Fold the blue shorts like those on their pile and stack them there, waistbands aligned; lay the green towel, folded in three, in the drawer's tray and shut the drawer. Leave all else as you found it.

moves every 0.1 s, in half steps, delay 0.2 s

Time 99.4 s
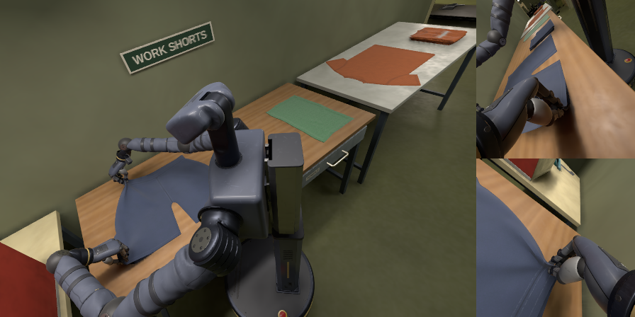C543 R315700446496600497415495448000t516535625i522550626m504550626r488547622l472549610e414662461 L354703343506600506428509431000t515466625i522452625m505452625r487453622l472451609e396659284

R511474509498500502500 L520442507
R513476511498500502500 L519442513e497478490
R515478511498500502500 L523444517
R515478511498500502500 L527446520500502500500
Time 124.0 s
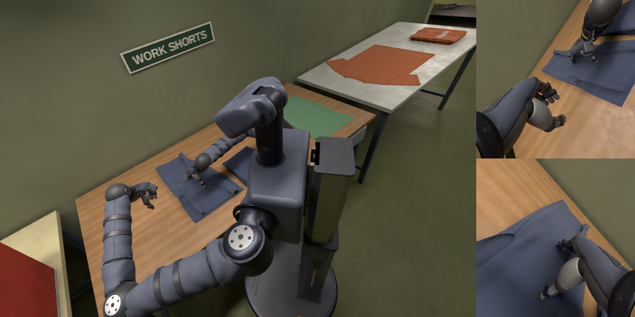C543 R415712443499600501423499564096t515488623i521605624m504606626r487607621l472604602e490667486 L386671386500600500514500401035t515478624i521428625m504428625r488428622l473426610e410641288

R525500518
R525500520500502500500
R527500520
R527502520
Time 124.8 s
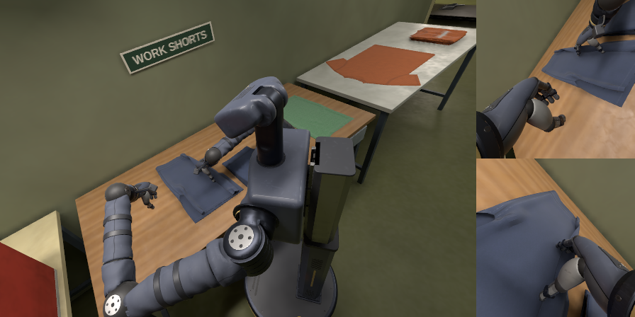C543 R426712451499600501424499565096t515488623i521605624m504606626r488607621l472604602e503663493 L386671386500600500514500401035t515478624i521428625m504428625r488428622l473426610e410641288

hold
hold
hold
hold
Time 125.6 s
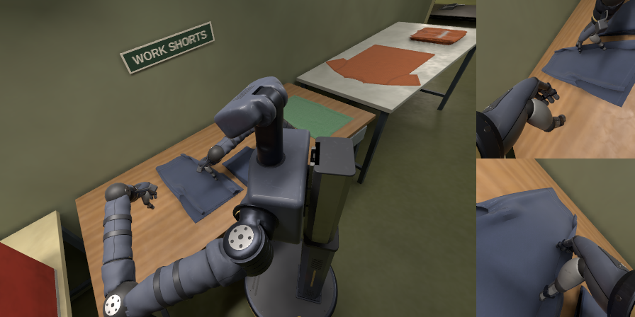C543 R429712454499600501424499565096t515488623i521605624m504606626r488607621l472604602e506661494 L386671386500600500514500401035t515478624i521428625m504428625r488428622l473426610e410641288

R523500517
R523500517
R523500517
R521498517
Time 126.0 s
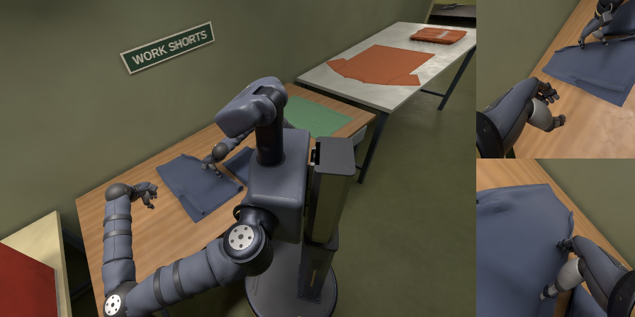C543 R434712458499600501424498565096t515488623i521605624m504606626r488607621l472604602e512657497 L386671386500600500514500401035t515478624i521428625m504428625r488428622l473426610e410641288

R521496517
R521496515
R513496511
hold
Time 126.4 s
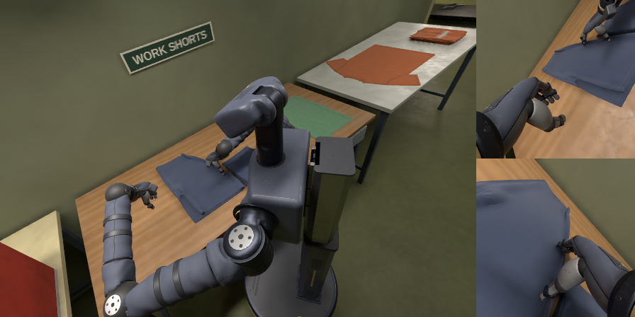C543 R439711461499600501424499565096t515488623i521605624m504606626r488607621l472604602e518653498 L386671386500600500514500401035t515478624i521428625m504428625r488428622l473426610e410641288

hold
hold
R500494500t500509501i500492501m500492500r500491500l500494503 L505508516500498500500t500509500i500492500m500491500r500491500l500491500
R500486500498500502500i500488501m500488500r500487500l501491505 L512516535502494498500t500517500i500483500m500483500r500486500l500485500
R498482500498500504500t500508501i500492501m500489500r500488500 L519522547502492496500t500518500i500482500m500482500r500484500l500485499
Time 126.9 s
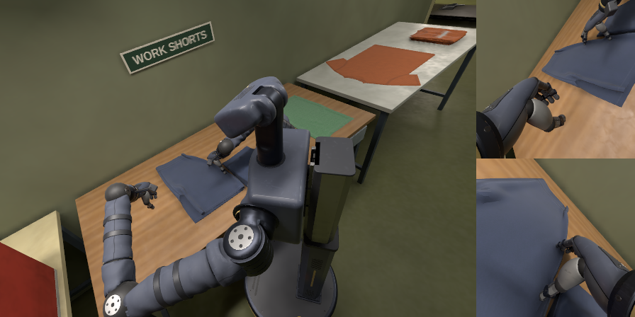C543 R440711462499600501424499565096t515488623i521605624m504606626r488607621l472604602e520651499 L386671386500600500514500401035t515478624i521428625m504428625r488428622l473426610e410641288

R498482500498500506500t500506500i500496500m500496500l500495503 L521526553502490496500r500488500e492504536
R498480498496498506500t500502500i501500500m500501500r500496500l500496502 L521530557502488496500l500495498e494510538
R496480496496498506500t500518501i500491501m500496500r500497500l500496502 L520532559504488496500e495518544
R494482496496500506500t500502500i500498500m500497500r500500501l500501500 L522538563504488496500e497522548
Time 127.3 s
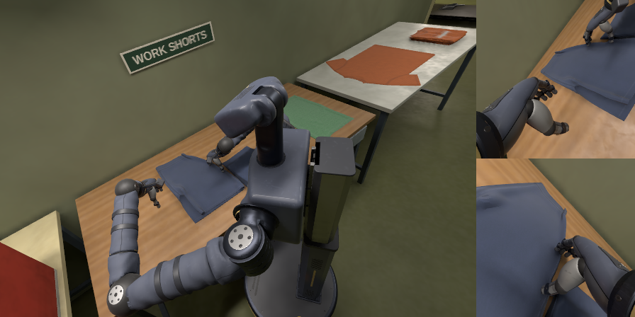C543 R439708462496600499424498565081t515499624i521594626m504594626r488593621l472595607e521649499 L389676395502600501519500402072t515497625i521409625m504410625r488410622l473410609e408643295

R494486496496502506500t500513500i500495500m500496500r500501500 L520540565502488496500
R494488496496502506500t500493499i500503499m499500500 L520542565502486494500
R492490494496502506500 L520542563504486494500
R490490491496502506500m500501500 L518544559506486494500
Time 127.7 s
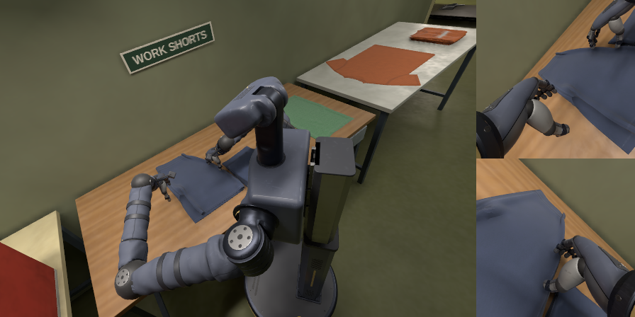C543 R438704461492600496424496565067t515508625i521589626m504591626r488592622l472593608e522647500 L394683409505600503528502404075t515498624i521408625m504408625r488408622l473409608e408647305

R489490489498502506500t500497500 L517544555508486494500
R487492489498502506500 L513542551508486494500
R487496489498502506500 L511540547506486494500
R489498491498502506500 L510538541506488496500
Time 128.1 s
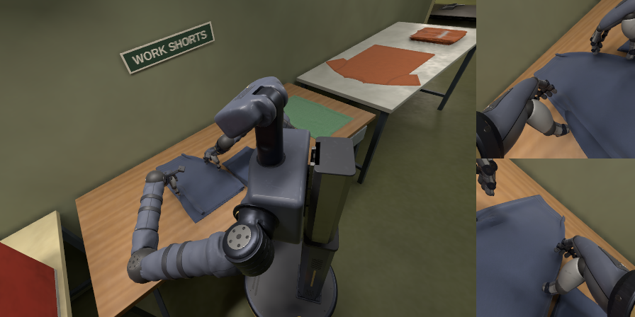C543 R436702459488599494425495566075t515502624i521592625m504592626r488592621l472594607e522648500 L398692422509599508538504408075t515498624i521408625m504408625r488408622l473409608e409653316

R492500492498502504500 L508532535506490496500
R496500496 L505518520
hold
hold
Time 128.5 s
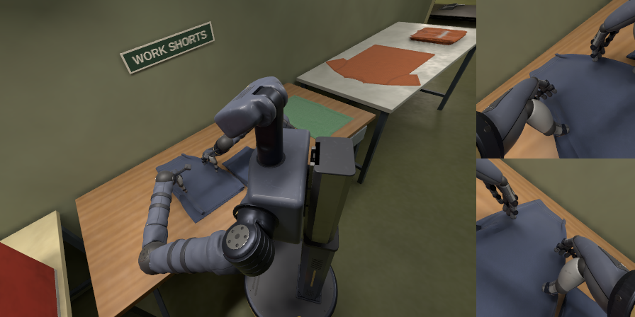C543 R434701457484598492426493567075t515502625i521592625m504592626r488592621l472594607e520650499 L400701431512598513546506411075t515498624i521408625m504408625r488408622l473409608e412659323

hold
R498500498 L498500498500498500500
R496500498 B499500498
R494498500 L496500498 B498500497
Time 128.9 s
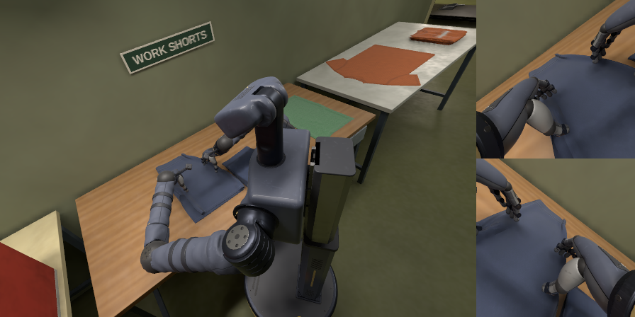C543 R433701457484598492426493567075t515502625i521592625m504592626r488592621l472594607e520650499 L401701432512598514547506412075t515498624i521408625m504408625r488408622l473409608e412659323

R494498500 L494498498 B498500495
R492500498 L490498495 B497500494
R486500497500498500500 L488500495500498500500 B496500492
R482500497 L486500493 B495500491
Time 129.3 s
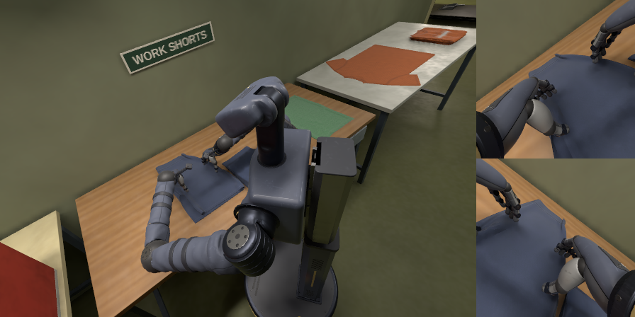C543 R434701458484598492427493568075t515502625i521592625m504592626r488592621l472594607e520651499 L401701432512598514547506412075t515498624i521408625m504408625r488408622l473409608e413659324

R480500495500496500500 L485498491500498500500e496492494 B494500489
R478500493500496500500 L479500489500496500500e494490492 B494500488
R475498490500496500500 L477500487 B493500487
R469500490500496500500 L473500486500496500500 B492500485
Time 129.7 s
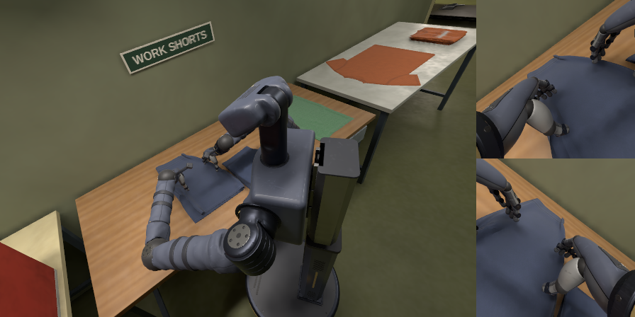C543 R434701459484598492427493568075t515502625i521592625m504592626r488592621l472594607e523653498 L402701433513598513546506411075t515498624i521408625m504408625r488408622l473409608e413659325

R467500490500496500500 L471498484500494500500 B491500484
R467500488500494500500 L471498482500494500500 B491500483
R463498488500494502500e466508494 L467500480500494502500 B491500482
R457500487500494500500 L463500478500494502500 B490500481
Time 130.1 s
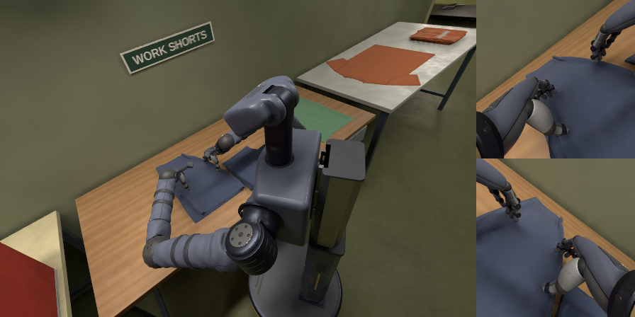C543 R436701460484598492428494569075t515502625i521592625m504592626r488592621l472594607e526656495 L402701435513598513545506411075t515498624i521408625m504408625r488408622l473409608e414658326

R455500485500492500500 L461500478500492500500 B489500480
R455500483500492500500 L459500476500492500500 B489500479
R453498483500492502500 L460500474500492500500 B488500478
R449498483500492502500 L458500473500492500500 B488500477
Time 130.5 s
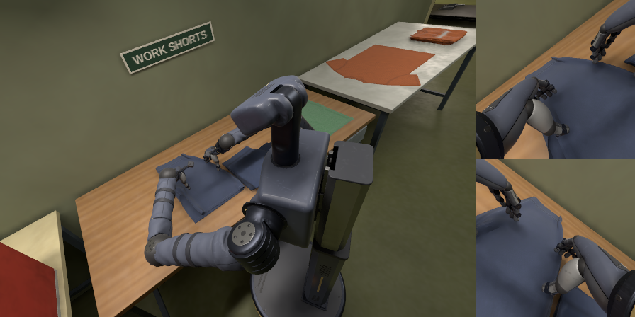C543 R436701460484598492428494570075t515502625i521592625m504592626r488592621l472594607e529658492 L403701436512598513544506411075t515498624i521408625m504408625r488408622l473409608e415657328

R447500481500492500500 L456500471500492500500 B487500476
R447500481500492500500 L454500471500492500500 B487500476
R445500481500490500500 L452500469500490500500 B487500476
R443498481500490500500 L452498467500490500500 B487500475
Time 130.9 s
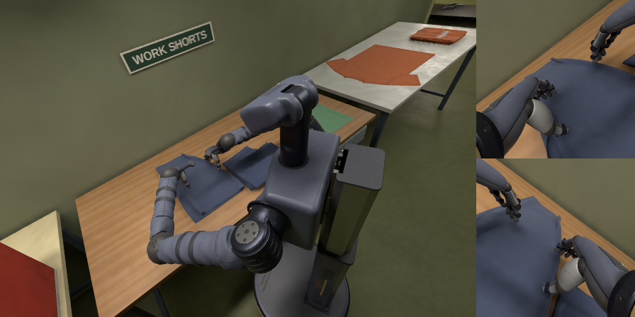C543 R437701461484598492429494570075t515502625i521592625m504592626r488592621l472594607e533661488 L403701437512598513543506410075t515498624i521408625m504408625r488408622l473409608e417657329

R441498480500492502500 L452500469500490500500 B487500475
R441500478500492502500e449500485 L450500469500490500500e491490477 B486500474
R441500478502490500500 L450500469500490500500 B486500474
R441498478502490500500 L450498467500490500500 B486500474
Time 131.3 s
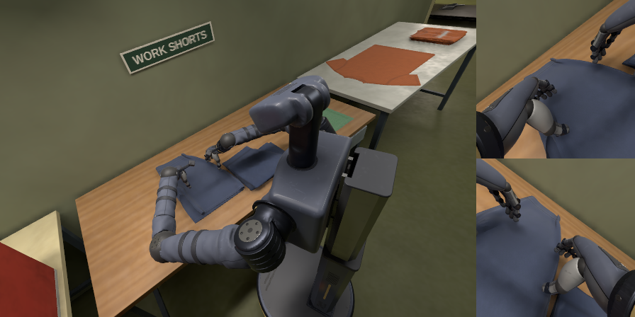C543 R437701462484598492429494571075t515502625i521592625m504592626r488592621l472594607e537663482 L404701438513598513544506410075t515498624i521408625m504408625r488408622l473409608e419657330

R441498478500490500500 L450500465500490500500 B487500475
R441500478500490502500 L448500465500490500500 B487500475
R439500478500490502500 L448500467500490500500 B487500475
R441500478500490500500 L450500467500490500500 B487500475
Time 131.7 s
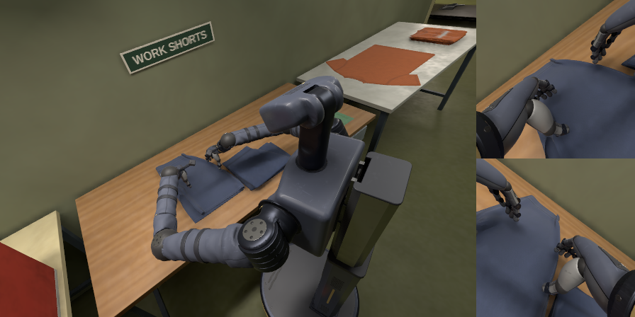C543 R438701462484598493429494571075t515502625i521592625m504592626r488592621l472594607e540663476 L404701438513598513543506410075t515498624i521408625m504408625r488408622l473409608e421655331

R443498477500490500500 L452500467500490500500 B487500476
R443498479500490500500 L452500465500490500500 B487500476
R445500479500490502500 L452500467500492500500 B487500477
R447500479500492502500e455490481 L454500467500492500500e491490477 B488500478
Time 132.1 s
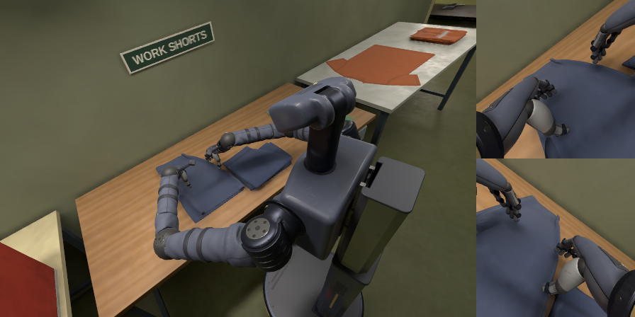C543 R438701462484598492429494570075t515502625i521592625m504592626r488592621l472594607e542663468 L404701438513598513544506410075t515498624i521408625m504408625r488408622l473409608e423655331

R447500479500492500500 L456500469500490500500 B489500479
R447498479502492500500 L456498469500490500500 B489500479
R449500479500492500500 L458500469500492500500 B489500480
R455500479500492500500 L460500470500492502500 B490500482
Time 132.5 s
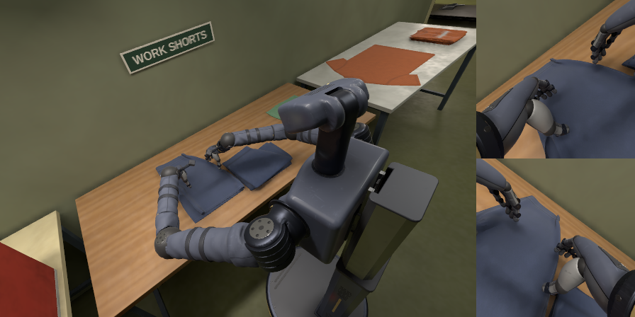C543 R438701462484598492429494570075t515502625i521592625m504592626r488592621l472594607e543661461 L404701438513598513544506410075t515498624i521408625m504408625r488408622l473409608e424653331

R457498479500492502500 L464500472500492502500 B491500483
R457500481500492502500 L464500474500492500500 B491500484
R459500484500494500500 L468500474500494500500 B492500485
R463498484502494500500 L469500474500494500500 B493500487
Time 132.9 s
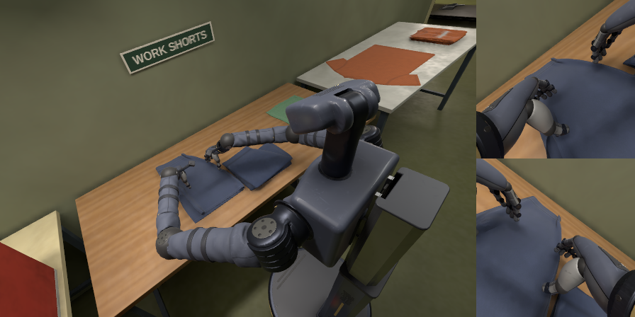C543 R437701461484598492429494570075t515502625i521592625m504592626r488592621l472594607e544660454 L404701437512598513544507411075t515498624i521408625m504408625r488408622l473409608e425653331

R467498484502494502500 L473500476500494500500 B493500488
R471500486500494500500 L473500480500494500500 B494500489
R475500486500496500500 L477500481500496500500 B495500490
R475500486500496500500 L481500483500496500500 B496500492
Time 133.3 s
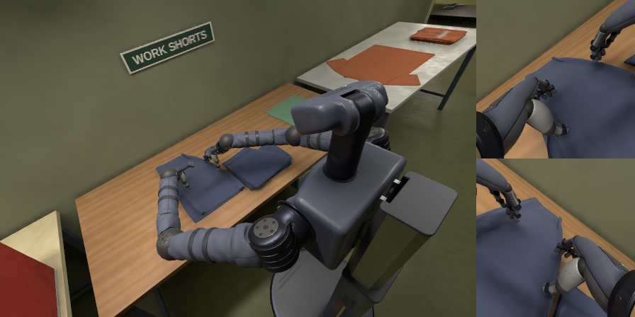C543 R436701460484598493428493569075t515502625i521592625m504592626r488592621l472594607e543659447 L403701436512598514545507411075t515498624i521408625m504408625r488408622l473409608e426653330

R479502489500496500500 L481500483498496500500 B496500494
R481498489 L485498485500496500500 B497500496
R487498491500498502500 L489498487500496500500 B498500497
R490498491500498502500 L493500490
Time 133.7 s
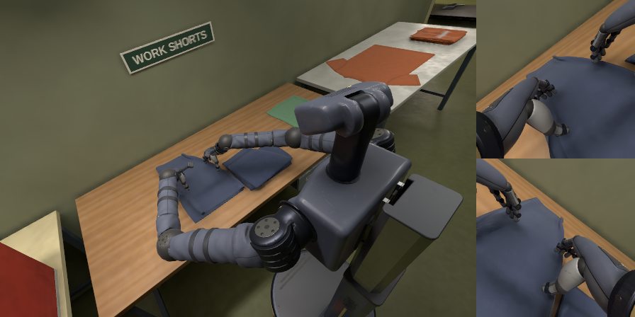C543 R435701459484598492427494569075t515502625i521592625m504592626r488592621l472594607e542657443 L402701434512598513545506411075t515498624i521408625m504408625r488408622l473409608e427653329

R494502494500498500500 L494500494
R494502496 L496500494
R496500496 L496500494500498500500
R498498498
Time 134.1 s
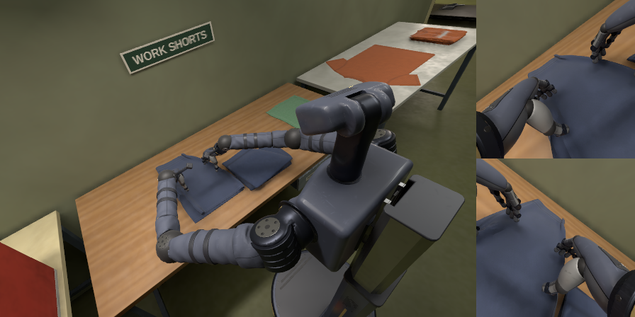C543 R434701458484598492427493568075t515502625i521592625m504592626r488592621l472594607e541657441 L401701433512598513546506412075t515498624i521408625m504408625r488408622l473409608e427653328

hold
hold
hold
R502512500 L504512502
R504526502498500498500 L506526504
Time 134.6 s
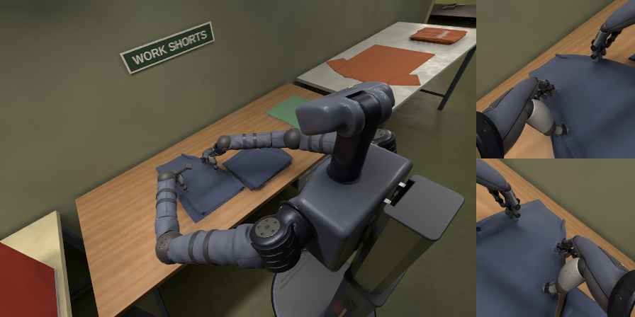C543 R433701458484598492427493568075t515502625i521592625m504592626r488592621l472594607e540657440 L401701432512598513547506412075t515498624i521408625m504408625r488408622l473409608e427653327

R506536504498498498500 L510536507498500498500
R504538504498498500500 L510538509
R504536504498500500500 L510536507498502498500
R504530502498500498500 L510530505
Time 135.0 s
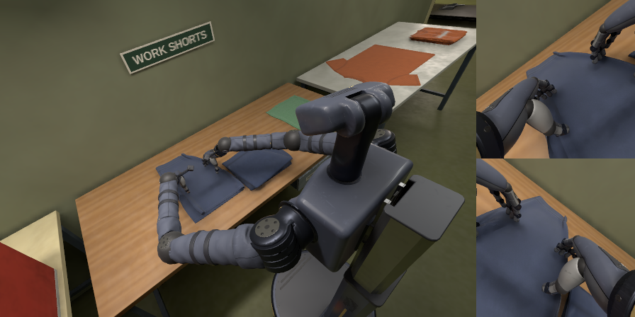C543 R434706458485598491426495567075t515502625i521592625m504592626r488592621l472594607e540659440 L402706433513598513547506412075t515498624i521408625m504408625r488408622l473409608e427655328

R502516500 L504518502498500500500
L502506502
R502502500
hold
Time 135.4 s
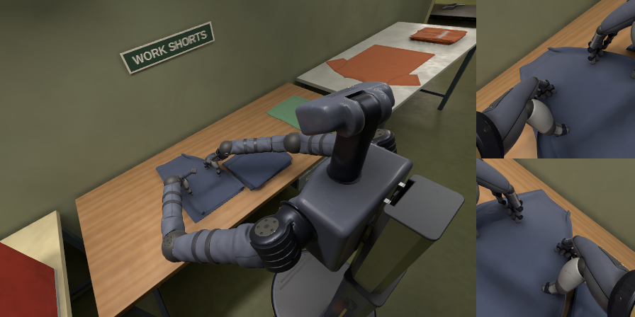C543 R435712459486598490426496567075t515502625i521592625m504592626r488592621l472594607e540661438 L403712434514598512547504412075t515499624i521408625m504408625r488408622l473409608e429657330

Lm500500501
R500500500
R496500498 L498500498
R492500496e492488500 L494502496
R490500493m500499499e492482502 L490502493
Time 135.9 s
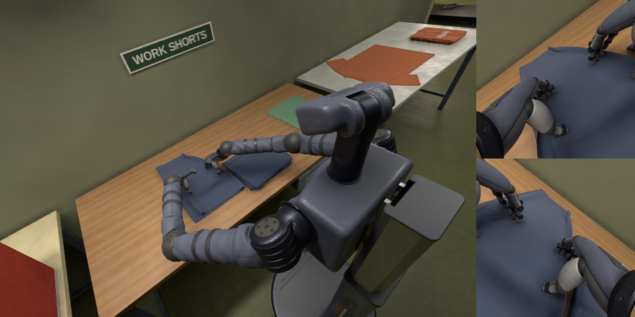C543 R435712458486598490426496567075t515502625i521592625m504592626r488592621l472594607e540661438 L403712434513598511547504412075t515499624i521408625m504408626r488408622l473409608e429657330

R490500491e492486500 L490502491
R490502491e492488498 L490502491t499499500
R492500494 L490502493m500500499
R492500496m500501501 L488502493
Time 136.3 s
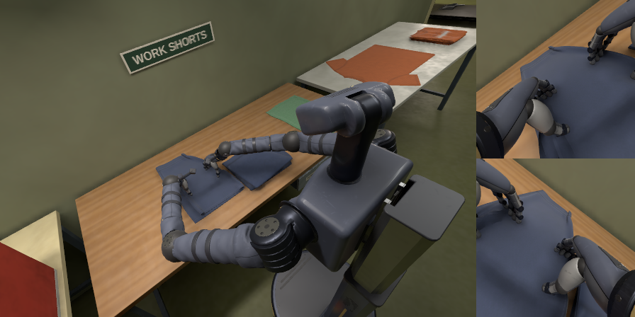C543 R433712457486598490426496567075t515502625i521592625m504591625r488592621l472594607e539658438 L402712433513598511547504412075t516498624i521408625m504408626r488408622l473409608e429657330

R490502493e490490495 L488500493
R490500493t501500499e490486497 L490500491t498500500
R492500494e492488498 L492500494
L496502496
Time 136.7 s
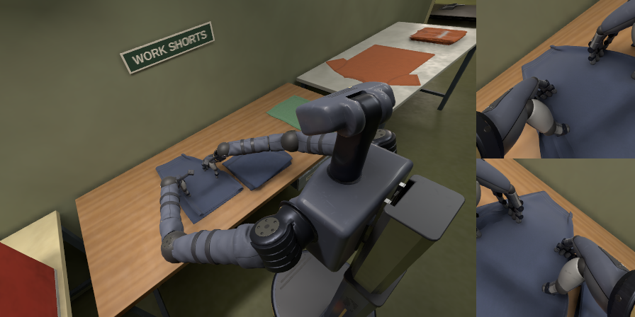C543 R432712456486598490426496567075t515502625i521592625m504592625r488592621l472594607e537656437 L400712432513598511547504412074t516498624i521408625m504408625r488408622l473408608e428657329

Lt498500500
Rt500500501
Lt498501500
R498502500
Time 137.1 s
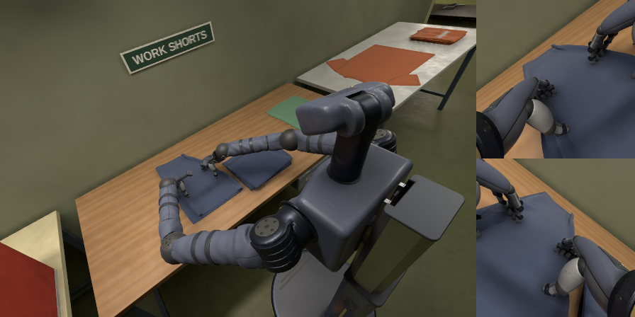C543 R431712455486598490426496567075t515502624i521592625m504592626r488592621l472594607e536655437 L399712431513598511547504412074t516498625i521408625m504408625r488408622l473408608e428657328

Lt497501499
L500504500
R500506500m500500499 L500506500
R498508500 L500510502
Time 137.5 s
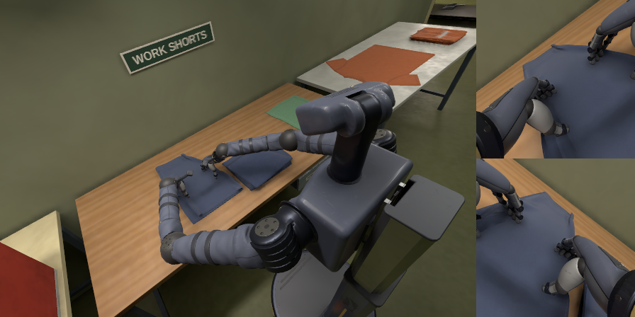C543 R430712455486598490426496567075t515502625i521592625m504592626r488592621l472594607e535655437 L399712431513598511547504412075t515498624i521408625m504408625r488408622l473408608e428657328

R498508498 L500512502r500500499
R498510498 L500514500m500500501
R498510500 Lt499500501
R498510500m500500501 L500516500
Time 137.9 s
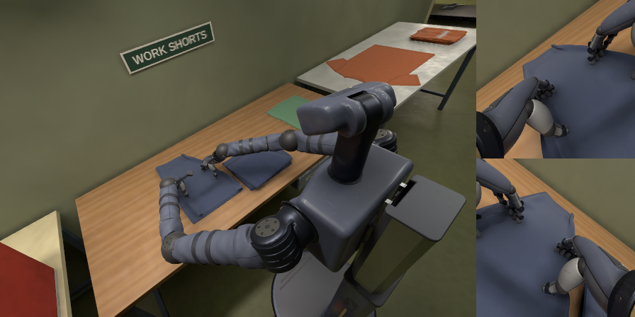C543 R430712455486598490426496567075t514502624i521592625m504592625r488592621l472594607e535655436 L399712431513598511547504412076t514499624i521408625m504408625r488408621l473408608e429657329

R498512500t501500500
hold
Lt499499500m499499500
L500516500
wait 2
Rt501505500i500495500m500495500r500494500l500491502 Lt500496500i500505500m500505500r500506501l500506501
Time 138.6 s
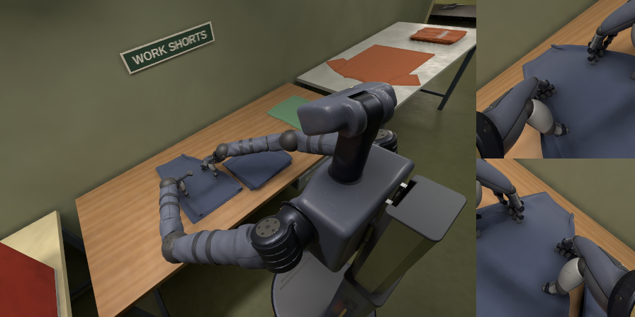C543 R430712455486598490426496567075t515502624i521592625m504592625r488592621l472594607e535655436 L399712431513598511547504412075t514498624i521408625m504408625r488408621l473408608e429657329

R498514500t500505500 Lt501496500l500506501
Rt500505500i500495500m500495500r500495500l500492501 Lt501495500i500505500r500505500
R498512500500500500500t500506500i500495500m500495500r500495500l500495500 Lt501494500i500505500m500505500r500505500l499499499
Ri500495500m500495500r500495500l500496500 L500516500502500500500i500505500m500505500l499497498
Rt500507500i500495500m500495500r500495500l500496500 Lt500493500i500505500m500505500r500505500l499497498
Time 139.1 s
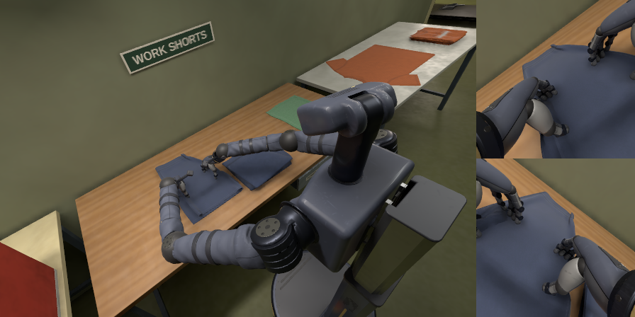C543 R430712455485598490426496567070t515503624i521587625m504589625r488586621l472585609e535655436 L399712431513598511547504412071t515498624i521413625m504411625r488413622l474417611e429657329

Ri500495500m500495500r500495500l500496500 Lt500492501i500505500m500505500r500505500l499497498
R498514502t500507500i500495500m500495500r500495500l500496500 Li500505500m500505500r500505500l499497498
Rt500507500i500495500m500495500r500495500l500496500 Li500505500m500505500r500505500l499492498
R498514502500500502500i500495500r500495500l500495500 L500516502502500500500i500505500m500505500r500505500
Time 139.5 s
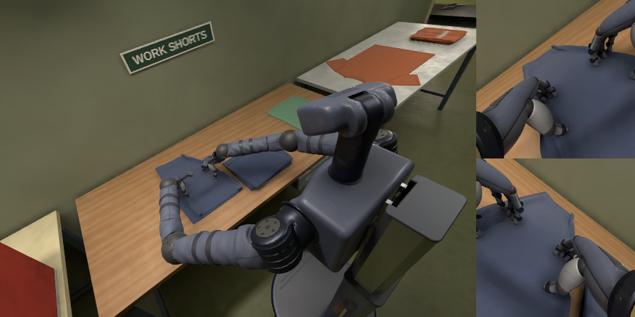C543 R430712455485598490426496567062t515506624i521581625m504585625r488580621l472579609e535655436 L399712431513598512547504412065t515497624i521420625m504415625r488418622l474418611e429657328

Rt500507501i500495500m500495501r500495500l500495500 Lt500494500i500505500m500505500r500505500
R500514502502500500500t500507501i500495500r500495500l500495500 Li500505500m500505500r500505500
Ri500495500m500495500r500495500l500495500 Li500505500m500505500r500505500
Rt500506500i500495500m500494500r500495500l500495500 L498516500502500500500t500493500i500505500m500505500r500505500
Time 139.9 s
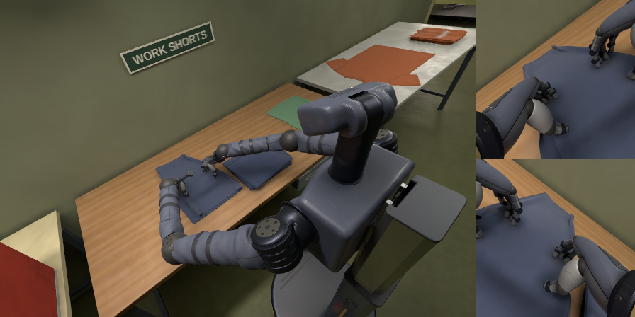C543 R430712455484598490426495567055t515507624i521574625m504581625r488575621l472573609e535656436 L399712431513598512547505412058t515496624i521426625m504420625r488423622l473410609e429657328

Rt500507500i500495500r500495500l501495500 Li500505500m500506500r500505500
R498514502502502502500i500495500m500495500r500495500l501494500 L500516502502500500500t500493500i500505500m500506500r500506500
Rt500507500i500495500m500494500r500495500l500494500 L500516502502500502500t500498501i500505500m500506500r500506500
Rt500508500i500494500m500494500r500495500l500495500 Lt500498500i500506500m500506499r500506500
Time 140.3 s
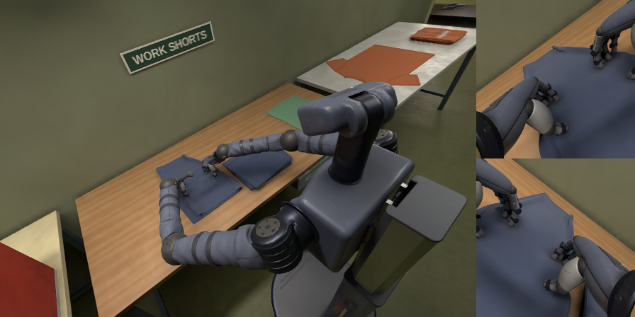C543 R430712455485598490426495567049t515509625i521569625m504577626r488569621l472567609e536656437 L399712431513598513547505412053t515495624i521432625m504424626r488428622l472410609e428657328

R498516504502500500500i500494500m500494500r500495500l500495500 L500516500502500500500i500506500m500506499r500506500
R498514504502500502500t500508500i500494500m500494500r500495500l500494500 Li500506500m500506500r500506500
Rt500504500i500494500m500494500r500495500l500494500 L500516500504500500500i500506500m500505500r500506499
R500514504i500494500m500494500r500495500l500494500 Li500506500m500505500r500507499
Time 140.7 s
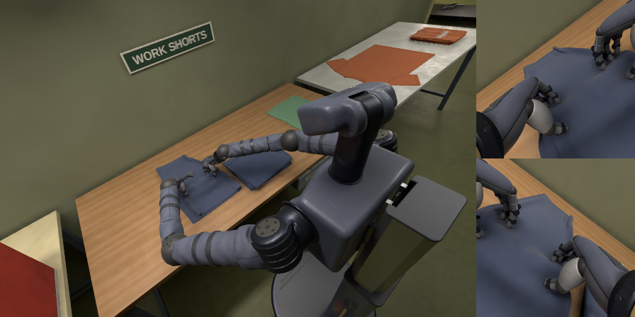C543 R430712455483598491426493567040t515511625i521561626m504571626r488562622l472560609e536656437 L399712431512598514547507412045t515495624i521439626m504431625r488436622l472410609e428658327

R500514502504500500500i500493499m500493499r500495500l500494500 Li500506500m500506500r500506500
Ri500493499m500493499r500495500 L500516502502500502500i500507499m500505500r500505500
R500516502502502502500i500494499m500494499r500494500 Li500507499m500506500r500506500
Ri500495499m500495500r500494500 Lm500506500r500506499
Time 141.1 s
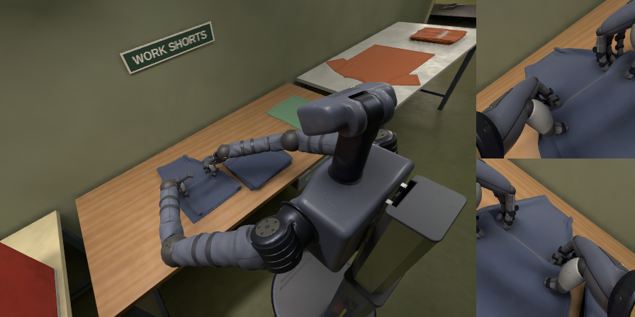C543 R430712455482598492426492566033t516512625i521554626m504565626r488556622l472552610e537656437 L399712431512598515547508412038t516495624i521446626m504437626r488443622l472410609e428658327

R498514504i500496499m500495500r500494499 Lm500506499r500506499
R498514504m500495500r500495499 Lm500506500r500506499
Rm500495500 Lm500506499
Rt499503500m500495500 L500516500m500506499
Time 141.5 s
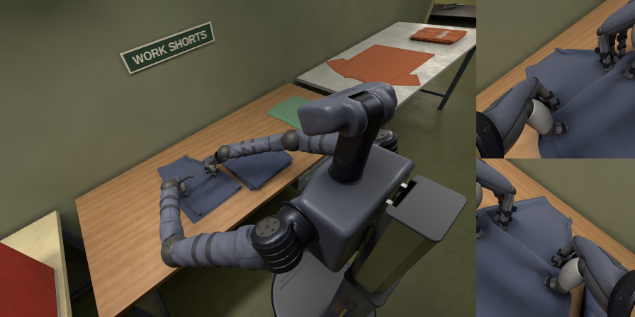C543 R430712455481598493426491567026t516512625i521549625m504558625r487550622l472549610e537656438 L399712431511598515546509412031t515495624i521454624m504444626r488449622l472410609e428658326

Rm500494500 Lm500506499r500501500
Rm500494500 Lm500505500
Rm500494499 L498514502t501475498i499508497m501504498
Rt500522498i499494498m500497498 Lt502457492i498516492m501508495l500501500
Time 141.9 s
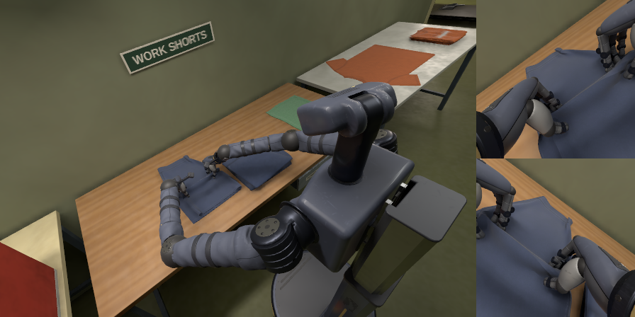C543 R430712455481598493426491567023t516512625i521547625m504553626r487547622l472549610e537656438 L399712431511598515546509412027t515494624i520454624m504450625r488453621l472410609e428658326

Rt502539491i498486493m500493495 Lt504448484i498519489m501512493l500502501
Rt504550481i497480489m501489493 Lt503459484m501511495l500502501
R500514504t504545479i497479488m501488494 Lt504460483l500502501
Lt504459482l500501500
